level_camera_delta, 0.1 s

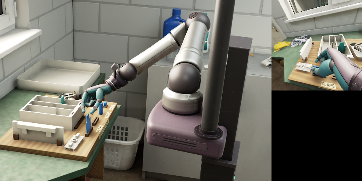R -163 694 1425, -21 68 -71, -96 0 28, 9, tips 15 30 124, 15 64 125, 7 44 74, -10 40 66, -21 39 60. Base. Camera 819, 2 39 92, 100 -4 0

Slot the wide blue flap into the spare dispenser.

R500515500499501500494t500505500i500496500m500500500r500500500l500500500
